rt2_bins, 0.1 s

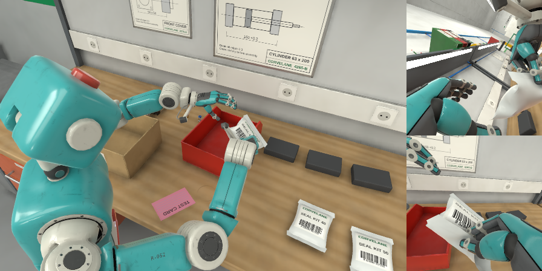R 436 129 253, -13 69 -71, 98 18 0, 0, tips 12 26 83, 18 32 82, 4 28 83, -6 28 37, -14 27 34. L 425 212 306, 68 -28 -68, -60 32 -73, 56, tips 10 2 82, 14 -64 83, 3 -64 83, -8 -65 80, -18 -64 70. Camera 175 -374 777, 22 72 -66, 95 -30 -1

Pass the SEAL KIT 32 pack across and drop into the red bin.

0 128 128 128 128 128 128 253 128 128 128 128 128 128 128 128 128 128 128 128 128 128 128 135 125 120 122 126 125 29 128 128 128 128 128 128 128 128 128 128 128 128 128 128 128
